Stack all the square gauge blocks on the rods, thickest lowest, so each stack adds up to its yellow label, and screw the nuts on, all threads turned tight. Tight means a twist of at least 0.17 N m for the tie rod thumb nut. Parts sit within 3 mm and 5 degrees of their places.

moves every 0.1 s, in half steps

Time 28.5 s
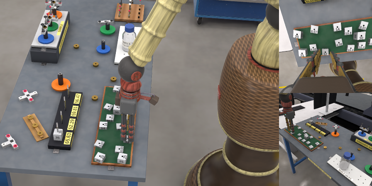C542 R502794531500600499515501599037e557639557

R500516502
R502522502500502500500
R502518502500502500481
R502512502
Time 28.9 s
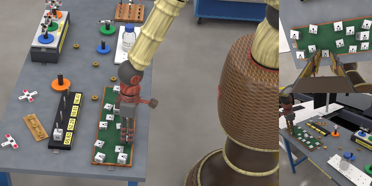C542 R501798531500600500516500599037e555642556

R502506502
hold
hold
hold
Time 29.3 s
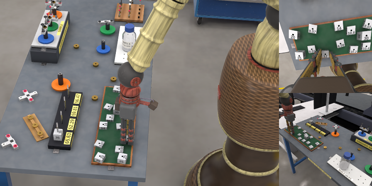C542 R501799531500600500516500599027e554643555

hold
hold
hold
R498482502
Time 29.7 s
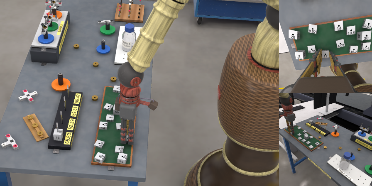C542 R501799531500600500516500599027e554643555

R490466502
R461448500498498502500
R431442500
R404444499500496500500
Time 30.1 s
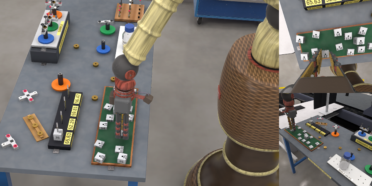C542 R494791531499600499515501599027e555640558

R396452499502494500500
R391460498500494500500
R389460498498494502500
R392462500498494502500
